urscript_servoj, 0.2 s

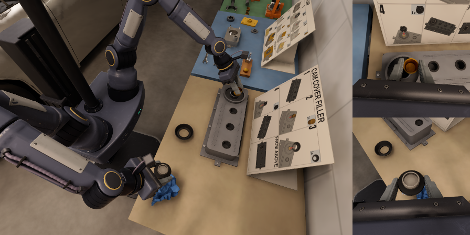R joints 24 7 4 118 32 44 78, 421 -231 147, 37 55 -75, 83 -55 1, 55. L joints -25 33 -38 98 38 17 131, 616 232 131, 64 -10 -77, -15 -99 1, 32. Torso joints 501. Base. Camera 524 -397 739, -17 53 -83, 95 31 0
servoj([0.4275, 0.1158, 0.0717, 2.0606, 0.5559, 0.7659, 1.3571]) # right
rq_move(127) # right
servoj([-0.4393, 0.5817, -0.6604, 1.7057, 0.6704, 0.2914, 2.2816]) # left
rq_move(180) # left
set_torso([0.501])
set_base([0.000, 0.000, 0.0000])

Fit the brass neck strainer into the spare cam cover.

rq_move(149) # right
servoj([-0.3939, 0.5627, -0.6408, 1.7365, 0.6872, 0.2592, 2.2517]) # left
rq_move(203) # left
set_base([0.000, 0.000, -0.0002])
